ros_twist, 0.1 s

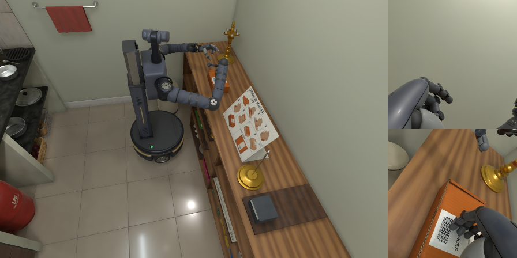R 514 -56 103, -1 -17 -98, 26 95 -17, 70, tips 15 5 124, 21 89 126, 4 90 125, -12 90 122, -27 89 109. L 515 95 232, 41 -86 -29, -71 -11 -69, 46, tips 15 -5 125, 15 -89 126, 6 -43 74, -10 -40 66, -22 -39 60. Base. Camera -72 -1253 1186, 21 56 -80, 96 -25 7

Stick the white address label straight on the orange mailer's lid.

right_twist: {linear: {x: -0.022, y: -0.001, z: -0.063}, angular: {x: 0.00, y: 0.00, z: 0.00}}
right_gripper: {position: 0.070}
right_thumb: {thumb_x: 0.000, thumb_y: 0.000, thumb_z: 0.000}
right_index: {index_x: 0.000, index_y: 0.000, index_z: 0.000}
right_middle: {middle_x: 0.000, middle_y: 0.000, middle_z: 0.000}
right_ring: {ring_x: 0.000, ring_y: 0.000, ring_z: 0.000}
right_little: {little_x: 0.000, little_y: 0.000, little_z: 0.000}
left_twist: {linear: {x: 0.000, y: 0.000, z: 0.000}, angular: {x: 0.00, y: 0.00, z: 0.00}}
left_gripper: {position: 0.046}
left_thumb: {thumb_x: 0.000, thumb_y: 0.000, thumb_z: 0.000}
left_index: {index_x: 0.000, index_y: 0.000, index_z: 0.000}
left_middle: {middle_x: 0.000, middle_y: 0.000, middle_z: 0.000}
left_ring: {ring_x: 0.000, ring_y: 0.000, ring_z: 0.000}
left_little: {little_x: 0.000, little_y: 0.000, little_z: 0.000}
cmd_vel: {linear: {x: 0.000, y: 0.000}, angular: {z: 0.00}}
